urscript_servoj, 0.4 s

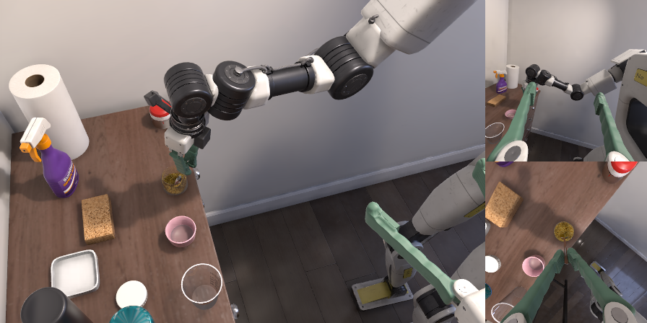R joints 56 1 -14 73 8 -105 -134, 667 -248 117, 9 -10 -99, -69 -73 1, 7. L joints 49 60 -20 127 -39 32 -99, 427 143 483, 5 -100 -7, -99 -6 15, 124. Torso joints 536. Camera 706 338 905, -16 -57 -80, -96 28 0
servoj([0.9687, 0.0140, -0.2391, 1.2795, 0.1470, -1.8381, -2.3336]) # right
rq_move(241) # right
servoj([0.8585, 1.0434, -0.3551, 2.2155, -0.6846, 0.5607, -1.7248]) # left
rq_move(0) # left
set_torso([0.536])

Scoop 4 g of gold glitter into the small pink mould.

servoj([0.8937, 0.1627, -0.6021, 1.4433, 0.1919, -1.7253, -2.0782]) # right
rq_move(255) # right
